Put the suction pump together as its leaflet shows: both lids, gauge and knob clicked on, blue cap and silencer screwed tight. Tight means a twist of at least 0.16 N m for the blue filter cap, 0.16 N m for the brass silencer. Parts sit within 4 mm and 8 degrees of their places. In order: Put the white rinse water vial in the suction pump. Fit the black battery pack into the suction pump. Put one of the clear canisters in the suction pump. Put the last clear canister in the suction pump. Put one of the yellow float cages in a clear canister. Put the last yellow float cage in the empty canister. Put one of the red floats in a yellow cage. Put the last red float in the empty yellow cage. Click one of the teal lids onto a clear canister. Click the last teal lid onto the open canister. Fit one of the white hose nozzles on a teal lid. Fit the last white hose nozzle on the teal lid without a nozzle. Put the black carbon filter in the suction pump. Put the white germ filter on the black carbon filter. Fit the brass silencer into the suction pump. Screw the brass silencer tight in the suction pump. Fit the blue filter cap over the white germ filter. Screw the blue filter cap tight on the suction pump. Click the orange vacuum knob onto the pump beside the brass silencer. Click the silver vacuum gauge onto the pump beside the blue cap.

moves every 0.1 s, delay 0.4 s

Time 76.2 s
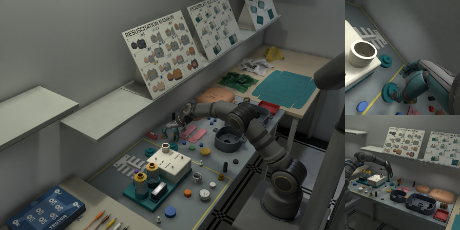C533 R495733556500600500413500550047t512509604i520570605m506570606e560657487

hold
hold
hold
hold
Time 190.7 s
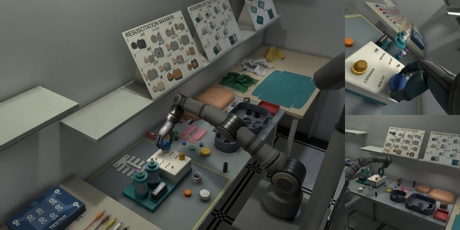C533 R488721529500600500422500437042t512510605i520565606m505565605e553665486

R500499500500559500500t501517497e505453451
R501500500500566500500
R502500500500568500500
R502500500500569500500e499480444
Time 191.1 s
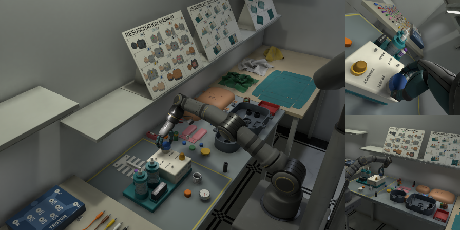C533 R488721529500600500416500446039t513512605i520564605m506564605e553660481

R502501500500569499500
R502501500500569499500
R501500500501569499500e468537435
R501499500501569500500t503516497i499490498
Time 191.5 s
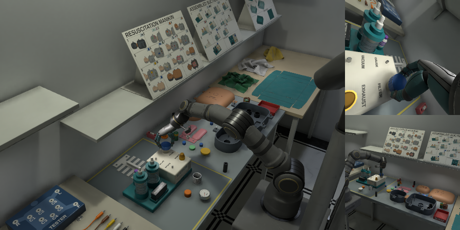C533 R488721529500600499401500513039t511512605i520563606m506564605e554648465

R500499500502569499500
R499499499502570499500
R499499499502570499500
R500499499502566499500t501511498i499493499m499493498
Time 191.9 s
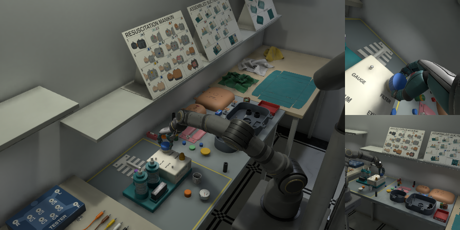C533 R488721530500600498444502583039t513513604i521565606m506565605e546656446

R501500499502549499500t501503500i500498500m500498500
R501500499501530499500t501500500i500501500m500501500
Rt501499500i500502500
Rt501498500i500502500m500502500
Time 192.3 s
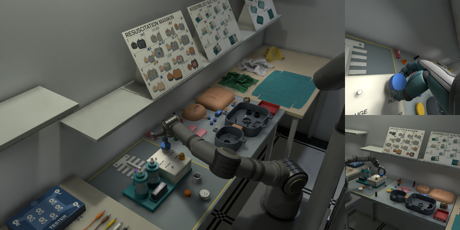C533 R488721530499600498506502600039t512513604i521564605m506564605e537675443

Rt501497500i500502500m500502500
Rt501494500i500506500m500506500
Rt500494500i499508500m500508500
Ri499506500
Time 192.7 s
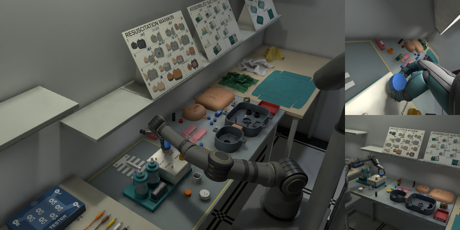C533 R488721529500600500540500592043t512511604i521567606m506567606e536679449

R500499501500492500500m500503500e500499493
R500499501500473500500
R500499501500453500500
R501499500500439500500e516457472
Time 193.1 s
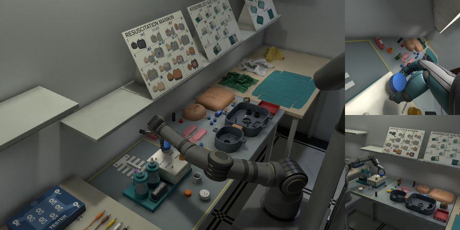C533 R488721529500600500540500592055t513505604i520573606m506573606e536679449

R502500500500433500500
R503501501500431500500
R503502501501431500500e537432538
R502500501501430501500
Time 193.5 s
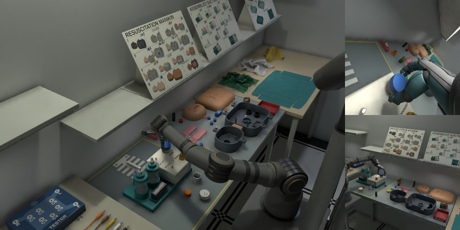C533 R488721529500600499502501600058t512504604i520575606m506575606e538673441

R500498500501430501500e534461561
R499495501501430502500
R498494501501429502500
R499496502500429503500
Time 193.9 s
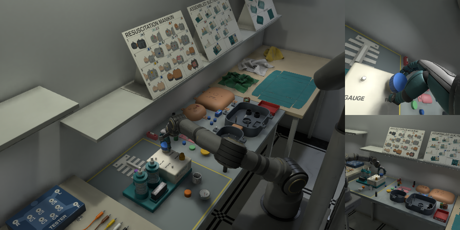C533 R489723529501600498434502575058t512504604i520575606m506575606e548653449

R500497502499429502500t500505500i500497500m500496500e497533556
R501498502499429501500m500495500
R502499501499437501500t500505500i500497500
R503501501499457500500t500505500i500496500m500494500
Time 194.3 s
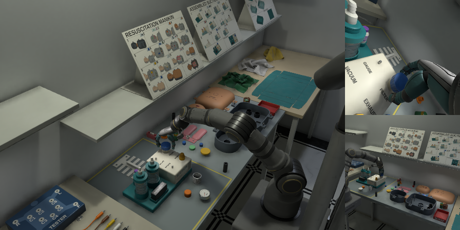C533 R488722529502600500402502518058t512504604i520575606m506575606e555649468

R504501501t500499500i500496500m500494500
Rt500499500i500496500m500494500
R502500500499498500500i500496500m500494500
R501500500499499500500i500495500m500499499
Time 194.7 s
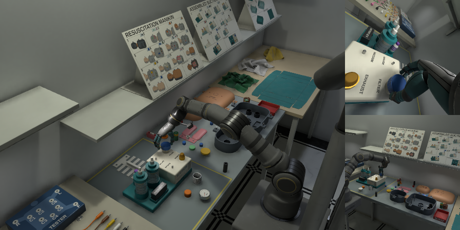C533 R487721529500600501415500448050t513508604i520572606m506570606e553663484

Ri500495500
Ri500494500
Rt500503500i500498500m500498500
Rt500508500i500497499m500495499
